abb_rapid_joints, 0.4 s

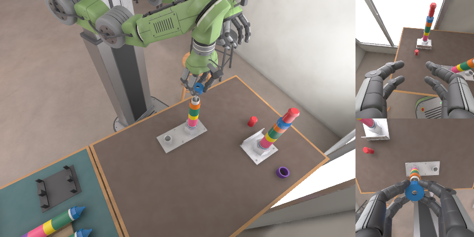R joints -12 -22 87 53 75 -165 -160, 465 -116 283, 0 0 -100, -38 -92 0, 15, tips 19 -16 146, 18 16 146, -18 17 146, -18 -17 146. L joints 1 -54 71 105 41 -98 105, 468 155 309, 64 -18 -74, -28 -96 0, 44, tips 18 30 147, 18 -30 146, -18 -30 146, -18 30 147. Torso joints 790. Camera 670 -509 747, -33 45 -83, 80 60 1
T_ROB_R: MoveAbsJ [-11.9,-21.5,87.0,53.1,75.2,-164.9,-160.4], vmax, fine, tool0;
T_ROB_R: g_MoveTo 15.5;
T_ROB_R: Set_thumb [18.8,-15.8,145.9];
T_ROB_R: Set_index [18.4,15.7,145.8];
T_ROB_R: Set_middle [-18.4,17.0,145.8];
T_ROB_R: Set_ring [-18.4,-17.4,145.9];
T_ROB_L: MoveAbsJ [1.0,-54.1,71.1,105.1,41.3,-98.0,105.1], vmax, fine, tool0;
T_ROB_L: g_MoveTo 44.1;
T_ROB_L: Set_thumb [18.2,30.0,146.6];
T_ROB_L: Set_index [18.4,-30.1,146.5];
T_ROB_L: Set_middle [-18.4,-30.3,146.2];
T_ROB_L: Set_ring [-18.4,29.9,146.5];
Set_torso [790.0];

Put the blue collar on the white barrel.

T_ROB_R: MoveAbsJ [-11.8,-21.5,86.3,53.3,75.0,-164.6,-160.6], vmax, fine, tool0;
T_ROB_R: g_MoveTo 0.0;
T_ROB_R: Set_thumb [17.8,-4.8,140.9];
T_ROB_R: Set_index [19.4,-2.5,137.6];
T_ROB_R: Set_middle [-17.4,0.9,138.7];
T_ROB_R: Set_ring [-17.4,-0.5,139.0];
T_ROB_L: MoveAbsJ [1.0,-54.1,71.1,105.2,41.3,-98.0,105.1], vmax, fine, tool0;
T_ROB_L: g_MoveTo 44.6;
T_ROB_L: Set_thumb [18.2,30.2,146.7];
T_ROB_L: Set_index [18.4,-30.4,146.5];
T_ROB_L: Set_middle [-18.4,-30.6,146.2];
T_ROB_L: Set_ring [-18.4,30.3,146.6];
